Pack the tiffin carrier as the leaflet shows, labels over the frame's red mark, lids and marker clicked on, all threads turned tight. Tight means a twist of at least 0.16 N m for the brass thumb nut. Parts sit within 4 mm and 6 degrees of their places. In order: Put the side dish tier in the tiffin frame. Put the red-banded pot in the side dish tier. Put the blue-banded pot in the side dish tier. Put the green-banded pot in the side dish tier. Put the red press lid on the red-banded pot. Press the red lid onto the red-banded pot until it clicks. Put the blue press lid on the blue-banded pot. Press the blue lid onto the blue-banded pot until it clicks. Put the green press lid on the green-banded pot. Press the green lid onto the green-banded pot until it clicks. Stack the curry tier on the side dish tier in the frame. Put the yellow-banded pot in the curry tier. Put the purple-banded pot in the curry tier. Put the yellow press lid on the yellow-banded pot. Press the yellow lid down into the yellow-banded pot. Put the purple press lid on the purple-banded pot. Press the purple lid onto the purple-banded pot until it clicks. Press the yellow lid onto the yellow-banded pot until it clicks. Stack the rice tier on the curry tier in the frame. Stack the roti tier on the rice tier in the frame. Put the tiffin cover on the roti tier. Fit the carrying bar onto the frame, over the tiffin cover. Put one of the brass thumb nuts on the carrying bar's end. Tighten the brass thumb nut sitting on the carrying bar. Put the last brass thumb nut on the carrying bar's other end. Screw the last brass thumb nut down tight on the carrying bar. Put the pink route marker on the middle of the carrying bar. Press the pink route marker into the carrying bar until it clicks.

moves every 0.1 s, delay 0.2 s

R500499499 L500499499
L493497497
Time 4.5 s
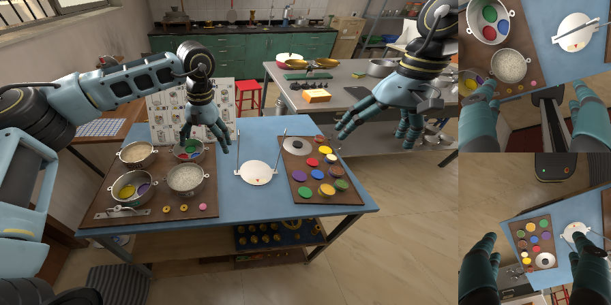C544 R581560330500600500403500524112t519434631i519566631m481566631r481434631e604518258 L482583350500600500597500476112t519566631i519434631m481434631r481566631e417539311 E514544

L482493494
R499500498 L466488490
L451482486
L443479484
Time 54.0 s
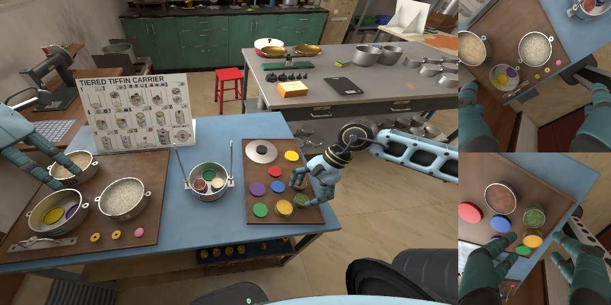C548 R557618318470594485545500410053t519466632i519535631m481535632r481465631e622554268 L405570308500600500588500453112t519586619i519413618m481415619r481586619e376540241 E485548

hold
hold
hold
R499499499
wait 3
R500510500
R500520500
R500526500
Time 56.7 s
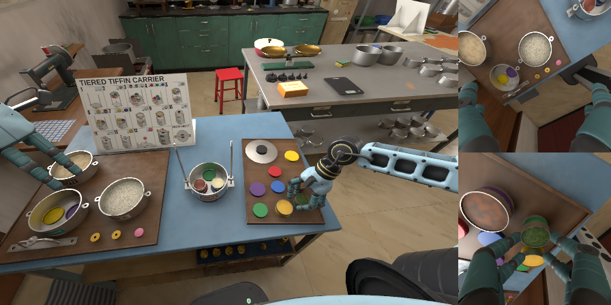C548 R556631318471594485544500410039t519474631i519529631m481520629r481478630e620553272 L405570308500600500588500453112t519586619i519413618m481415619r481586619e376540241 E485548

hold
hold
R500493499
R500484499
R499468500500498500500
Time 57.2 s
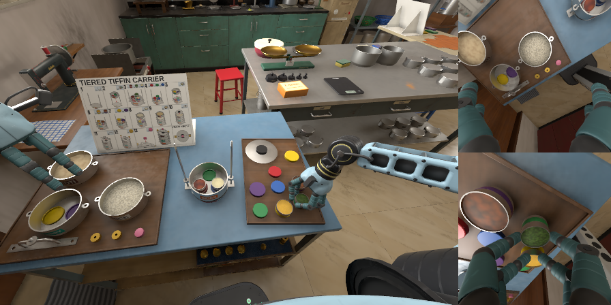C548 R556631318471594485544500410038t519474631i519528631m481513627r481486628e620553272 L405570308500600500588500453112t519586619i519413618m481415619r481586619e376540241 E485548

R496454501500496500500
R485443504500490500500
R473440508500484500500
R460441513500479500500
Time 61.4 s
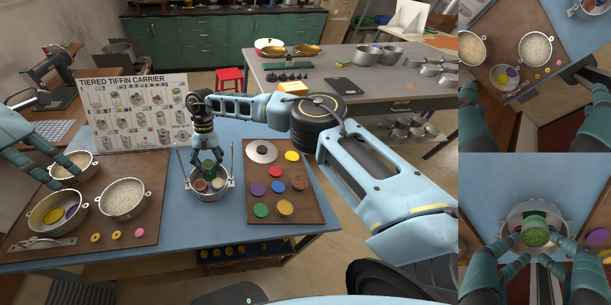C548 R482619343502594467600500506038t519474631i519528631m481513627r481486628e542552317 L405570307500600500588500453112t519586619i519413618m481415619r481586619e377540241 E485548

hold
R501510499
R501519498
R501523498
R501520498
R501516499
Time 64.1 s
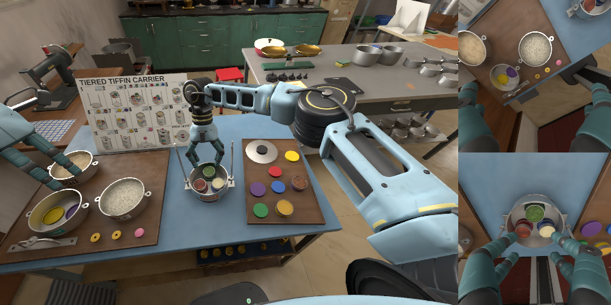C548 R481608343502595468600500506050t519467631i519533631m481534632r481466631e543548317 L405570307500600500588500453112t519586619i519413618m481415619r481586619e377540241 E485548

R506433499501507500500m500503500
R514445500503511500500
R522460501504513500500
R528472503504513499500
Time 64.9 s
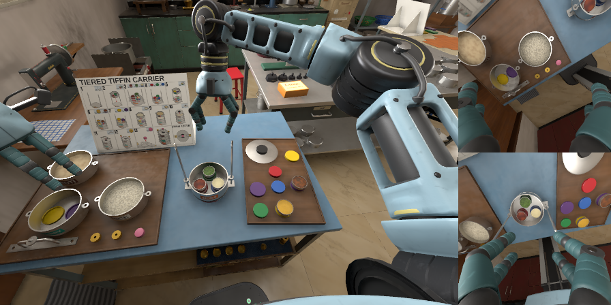C548 R492574345496597475599500484057t519463631i519536631m481537631r481464631e556529315 L405570307500600500588500453112t519586619i519413618m481415619r481586619e377540241 E485548

R558503507505518498500
R545508505504515498500
R538520505504515498500
R538533505504517497500
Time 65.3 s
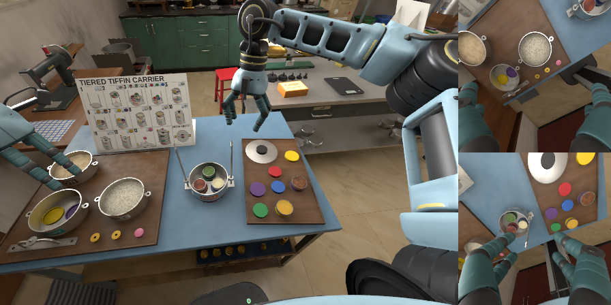C548 R512574348492598483592501461057t519463631i519536631m481537631r481464631e576528312 L405570307500600500588500453112t519586619i519413618m481415619r481586619e376540241 E485548

R543546506505521496500
R547555506505523495500
R547561506506525495500
R544564505506525494500
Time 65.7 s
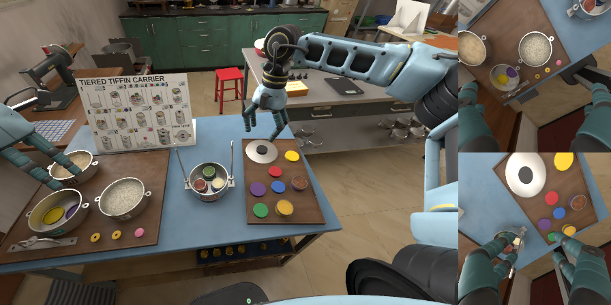C548 R526586350493599490581500442057t519463631i519536631m481537631r481463631e588532307 L405570307500600500588500453112t519586619i519413618m481415619r481586619e377540241 E485548

R540564504506525494500e517517491
R536562504505523494500e511515494
R529553503504520495500e507515497
R522541502503515496500e503514500
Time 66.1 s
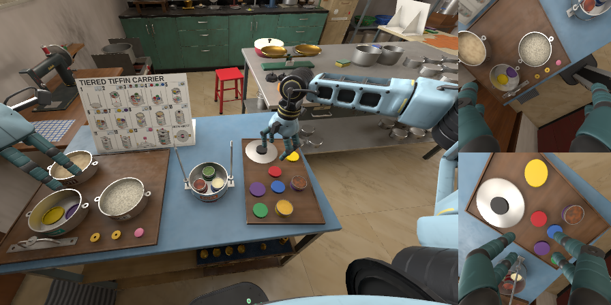C548 R540606353497600497563500422057t519463631i519536631m481537631r481463631e598540303 L405570307500600500588500453112t519586619i519413618m481415619r481586619e376540241 E485548

R514525501502510497500e500507501
R507512500
hold
hold
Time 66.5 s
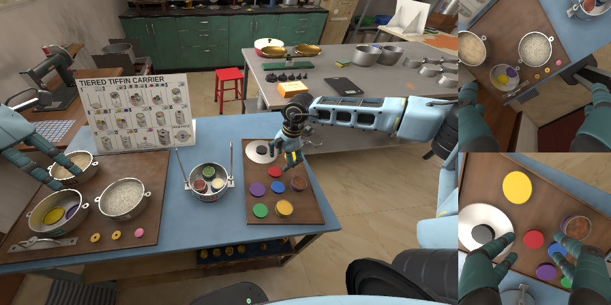C548 R549623354503600501545500411057t519463631i519536631m481537631r481463631e600544302 L405570307500600500588500453112t519586619i519413618m481415619r481586619e376540241 E485548

hold
hold
R500500499
R499500499
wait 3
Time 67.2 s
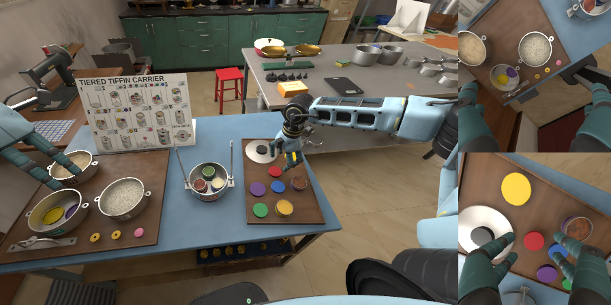C548 R549623354503600501545500410057t519463631i519536631m481537631r481463631e600544302 L405570307500600500588500453112t519586619i519413618m481415619r481586619e376540241 E485548

R500513500
R500526500
R500533500
R500532500
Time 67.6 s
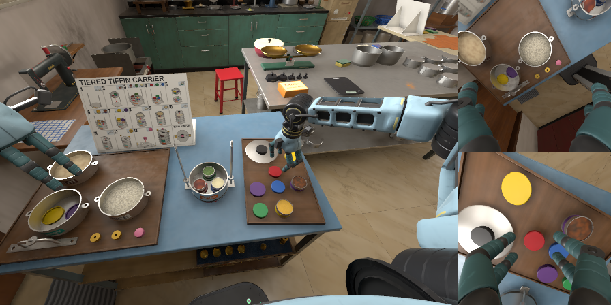C548 R549624354503600501545500410057t519463631i519536631m481537631r481463631e599544302 L405570307500600500588500453112t519586619i519413618m481415619r481586619e376540241 E485548

R500524499
R501516499501500500500
R501508499
hold
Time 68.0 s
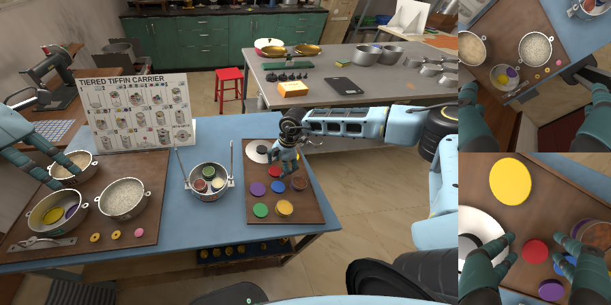C548 R549635354503600501545499410057t519463631i519536631m481537631r481463631e597548305 L405570307500600500588500453112t519586619i519413618m481415619r481586619e376540241 E485548

R500500499
hold
hold
R500500499t500512500i500488500m500488500r500512500
R500501499
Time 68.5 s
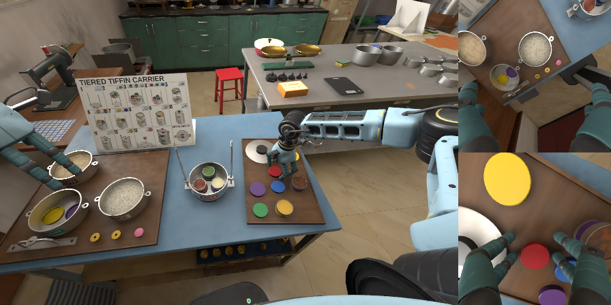C548 R549637354503600502545500410057t519463631i519536631m481537631r481463631e597549305 L405570307500600500588500453112t519586619i519413618m481415619r481586619e376540241 E485548

Rt500512500i500488500m500488500r500512500
Ri500494500m500500499r500500499
Rt500501499i500497499m500496499r500504499
Rt500503499i500494498m500491498r500510498
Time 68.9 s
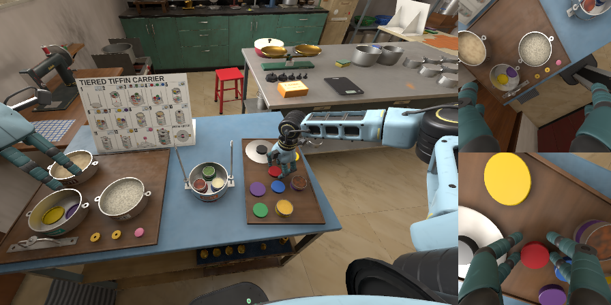C548 R549637355503600502545500410033t519476631i519525631m481532632r481469632e597549305 L405570307500600500588500453112t519586619i519413618m481415619r481586619e376540241 E485548

Rt500506498i500489496m500485497r500515497
Rt500507497i500488496m500483496r500517496
R501498499t500505498i500492497
R501495498i500496499m500484497
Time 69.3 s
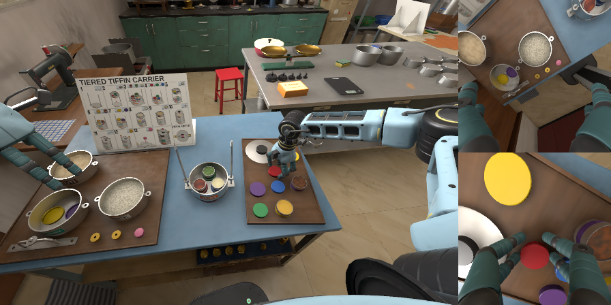C548 R549637354503600502545500410020t519481630i519517629m481531631r481470631e597549305 L405570307500600500588500453112t519586619i519413618m481415619r481586619e376540241 E485548

R500490499i500499500
R500488499
R500490499
hold
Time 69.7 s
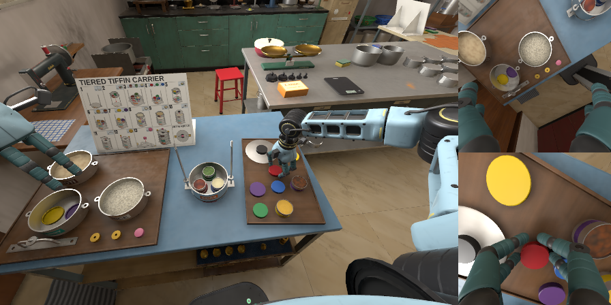C548 R549635354503600502545500410011t519484628i519511627m481530631r481470631e597549304 L405570307500600500588500453112t519586619i519413618m481415619r481586619e376540241 E485548

hold
hold
R498485499
R495468498500499500500
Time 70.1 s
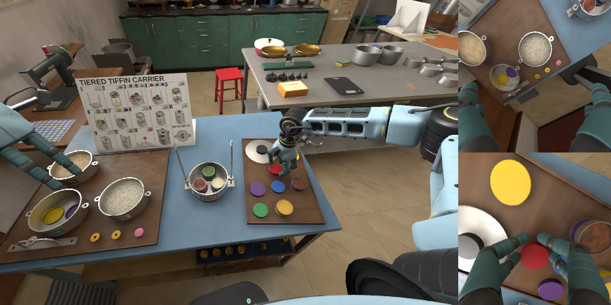C548 R549634354503600502545500410011t519484628i519512627m481530631r481470631e598548304 L405570307500600500588500453112t519586619i519413618m481415619r481586619e376540241 E485548

R486450495501499499500
R476441492501498499500e495477501
R467436489500498498500
R461435488500497498500
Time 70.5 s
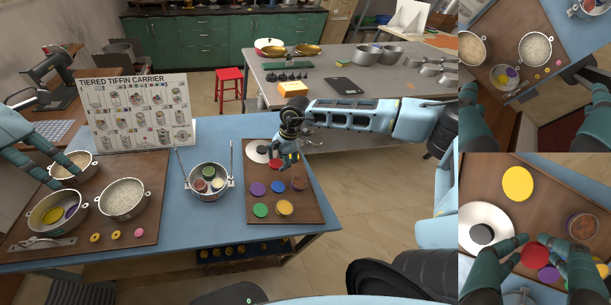C548 R546622353503600502545501411011t519484628i519512627m481530631r481470631e599545303 L405570307500600500588500453112t519586619i519413618m481415619r481586619e376540241 E485548

R459435488
R458435487500497499500
R458435487500497499500
R459437487
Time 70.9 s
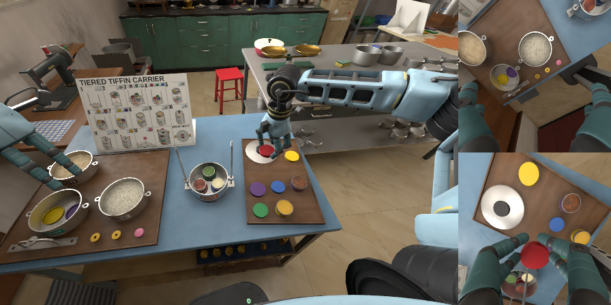C548 R533600350505600504548501412011t519484628i519512627m481530631r481470631e594536305 L405570307500600500588500453112t519586619i519413618m481415619r481586619e376540241 E485548

R463445488500498499500e469473506
R466455489500498499500
R461471488500498499500
R453485485500498499500
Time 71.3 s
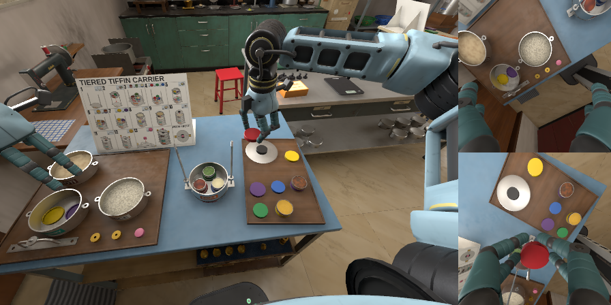C548 R519579346507600504550500414011t519484628i519512627m481530631r481470631e585527308 L405570307500600500588500453112t519586619i519413618m481415619r481586619e376540241 E485548

R441495482501498499500
R433500480501498499500
R432508480501498499500
R437518481501498500500
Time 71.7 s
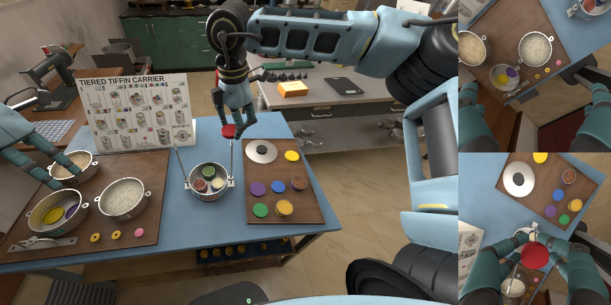C548 R502573341508600505552500415011t519484628i519512627m481530631r481470631e571522310 L405570307500600500588500453112t519586619i519413618m481415619r481586619e376540241 E485548

R454533485501498500500e457510504
R472548490501498500500e473516505
R489561496e486522507
R497570499
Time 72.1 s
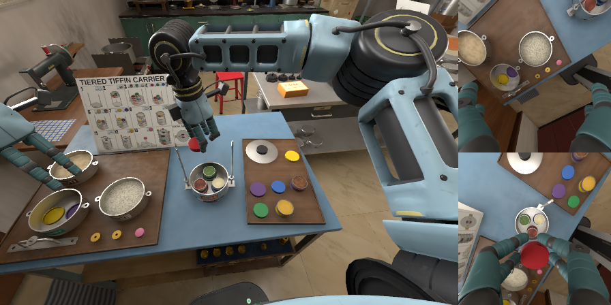C548 R482581336510599505554499416011t519484628i519512627m481530631r481470631e552523313 L405570307500600500588500453112t519586619i519413618m481415619r481586619e377540241 E485548

R501573499
R502571499
R502559499
R502544499
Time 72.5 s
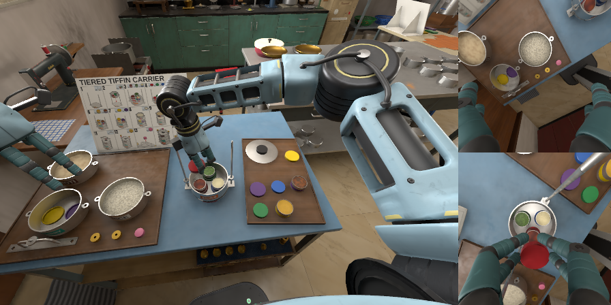C548 R479605335511599506555499416011t519484628i519512627m481530631r481470631e547531315 L405570307500600500588500453112t519586619i519413618m481415619r481586619e377540241 E485548

R502525499
R502511499
hold
hold
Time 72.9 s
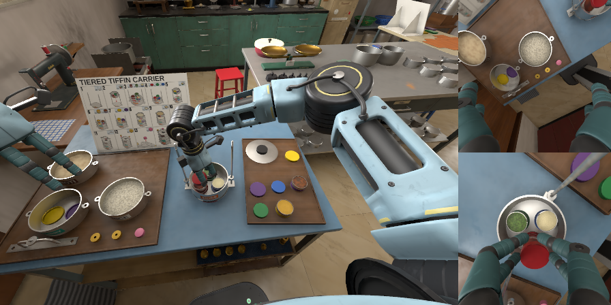C548 R479619335510599506555499416011t519484628i519512627m481530631r481470631e545539317 L405570307500600500588500453112t519586619i519413618m481415619r481586619e377540241 E485548

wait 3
R502500500
hold
hold
R502499499
hold
hold
R501501499
R499508500
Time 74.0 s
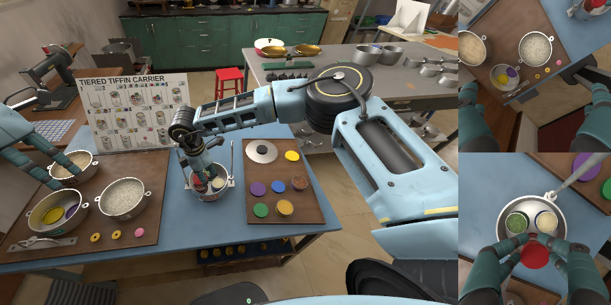C548 R480619335510599506555500417011t519484628i519512627m481530631r481470631e545539317 L405570307500600500588500453112t519586619i519413618m481415619r481586619e377540241 E485548

R497516500
R496519500
R497517499
R499513500
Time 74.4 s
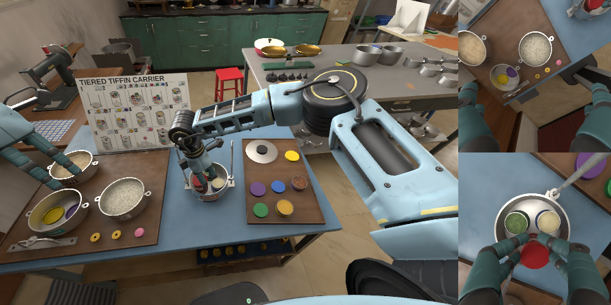C548 R479622335510599506555500417011t519484628i519512627m481530631r481470631e544541317 L405570307500600500588500453112t519586619i519413618m481415619r481586619e377540241 E485548

R500509499
R501505499
hold
hold
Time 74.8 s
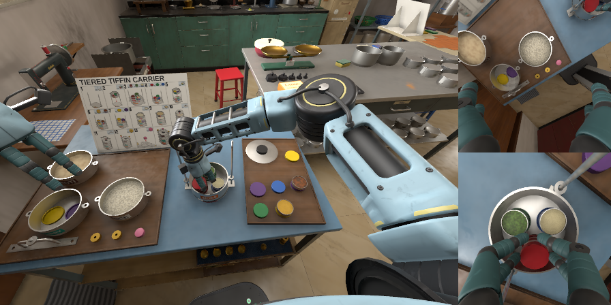C548 R478628335510599506555500417011t519484628i519512627m481530631r481470631e542544317 L405570307500600500588500453112t519586619i519413618m481415619r481586619e377540241 E485548

hold
R501500500t500498501i500502501m500486497r500515497
R501501500t500492502i500510503m500493499r500508499
Rt500484503i500519504m500501500r500499500
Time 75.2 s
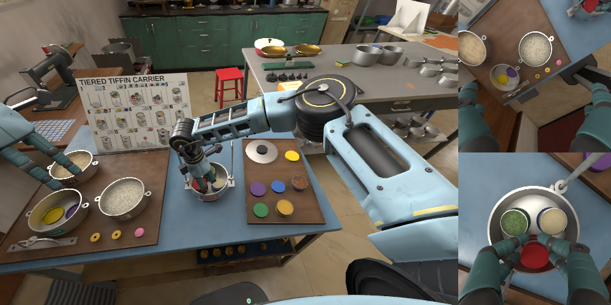C548 R478628335510599506555500417011t519484628i519512627m481530631r481470631e542544317 L405570307500600500588500453112t519586619i519413618m481415619r481586619e377540241 E485548

Rt500483502i500521503m500505500r500495500
Rr500495500
Rt500492500m500504500r500496500
Rm500502500r500498500
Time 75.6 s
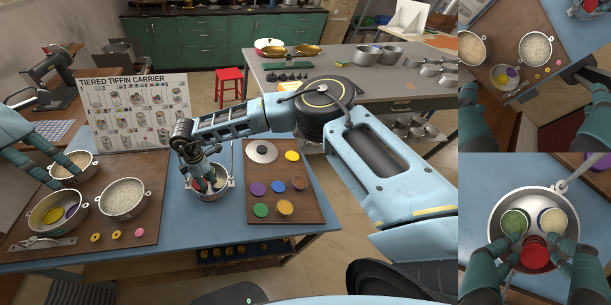C548 R478628336510599506555500417045t519468631i519529631m481533631r481467631e542545317 L405570307500600500588500453112t519586619i519413618m481415619r481586619e377540241 E485548

Rt500497500
Rt500500501
Rt500501500
Rt500502500
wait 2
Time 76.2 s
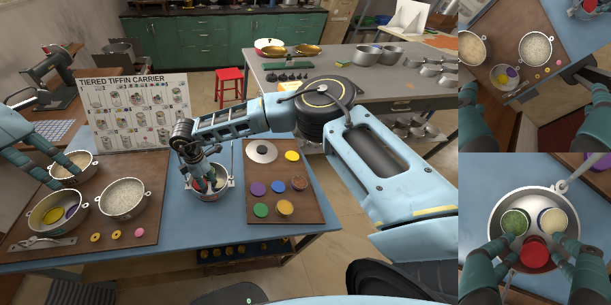C548 R478628336510599506555500417055t519463631i519535631m481535631r481465631e542545317 L405570307500600500588500453112t519586619i519413618m481415619r481586619e377540241 E485548

Rt500501500
hold
Rt500502500
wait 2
R502496499
R502492499
R501489499t500499500
R501490499t500506500i500494500m500494500r500506500
Rt500512500i500488500m500488500r500512500
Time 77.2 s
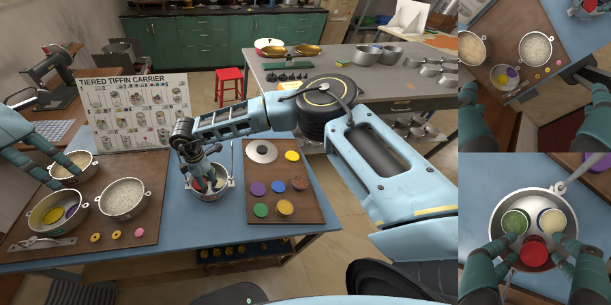C548 R478627336510599506555500417052t519466631i519535631m481536631r481465631e543544317 L405570307500600500588500453112t519586619i519413618m481415619r481586619e377540241 E485548

R502497500t500512500i500488500m500488500r500512500
R502500500t500512500i500487500m500488500r500512500
Rt500506500i500492500m500488500r500512500
R502501499t500506500i500494500m500495500r500505500
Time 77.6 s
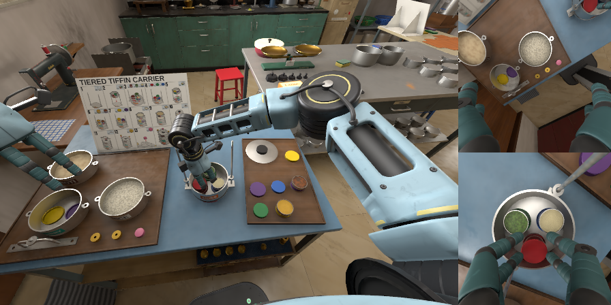C548 R478625336510599506555500417034t519476631i519526631m481527631r481473631e543543317 L405570307500600500588500453112t519586619i519413618m481415619r481586619e377540241 E485548

R502501499i500496500m500495500r500505500
R501502499t500504499i500494499m500496499r500504499
R501502499t500501500i500499500m500499500r500501500
R501504499i500499500m500499500r500501500
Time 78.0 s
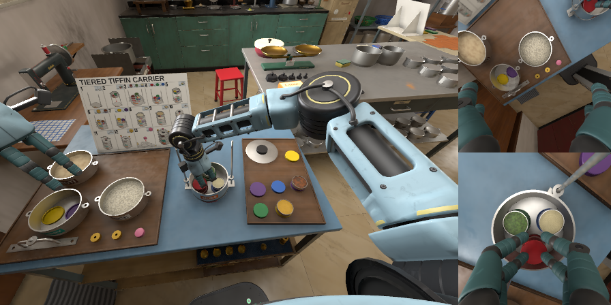C548 R478625336510599506555500417016t519484631i519517631m481517631r481483631e543543317 L405570307500600500588500453112t519586619i519413618m481415619r481586619e377540241 E485548

R501505500
R501507500
R501509499
hold
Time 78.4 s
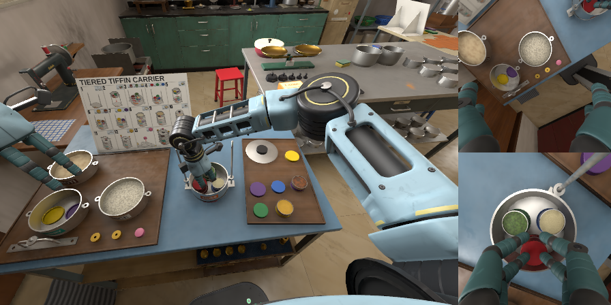C548 R478626336510599506555500417014t519485631i519515631m481516631r481485631e543544317 L405570307500600500588500453112t519586619i519413618m481415619r481586619e377540241 E485548

R502508500
Rm500499501
hold
Rm500498501r500500501
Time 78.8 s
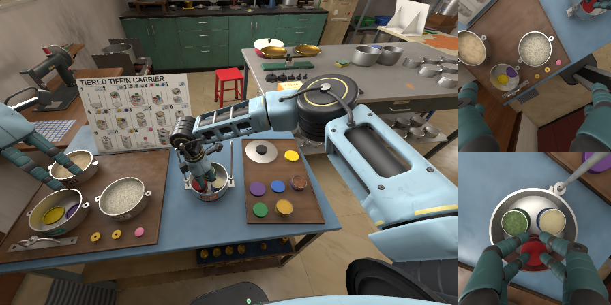C548 R478627336509599506555500417014t519485631i519515631m481516630r481485630e543544318 L405570308500600500588500453112t519586619i519413618m481415619r481586619e376540242 E485548

R502505499t500494500i500506500m500505501r500494501
R504492498t500482500i500518500m500519501r500479501
R507475498t500481500i500519500m500525501r500474501
R507450498m500524500r500475500
R506431497m500508499r500492499
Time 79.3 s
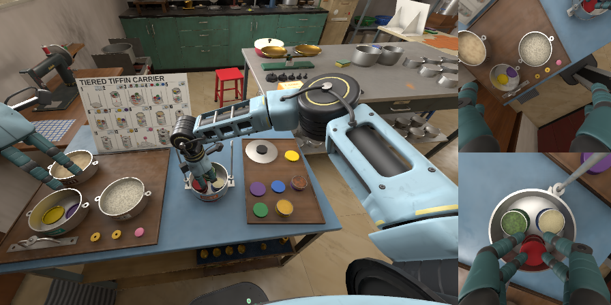C548 R479626335509599506555500417035t519474632i519525632m481524631r481475631e543544317 L405570308500600500588500453112t519586619i519413618m481415619r481586619e377540241 E485548

R503421497m500500499r500501500e509463493
R502418498m500496500r500505500e506462490
R501419499
R502423499t500498500i500502500m500500501r500501500
